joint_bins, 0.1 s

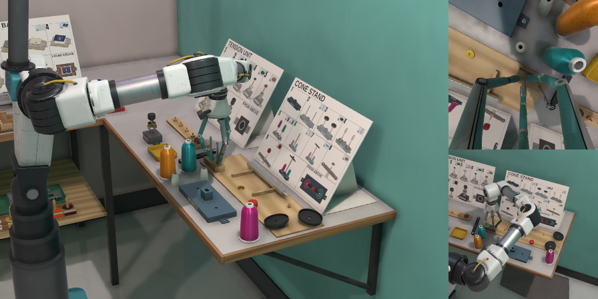R joints 108 17 -114 77 -74 73 145, 592 14 50, 0 0 -100, -2 100 0, 17, tips 0 -15 199, 13 7 199, -13 7 200. Torso joints 266. Base. Camera -185 -1948 1037, 34 84 -41, 93 -38 0

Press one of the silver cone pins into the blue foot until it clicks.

128 128 128 128 128 128 128 13 128 128 128 128 128 128 128 128 128 128 128 128 128
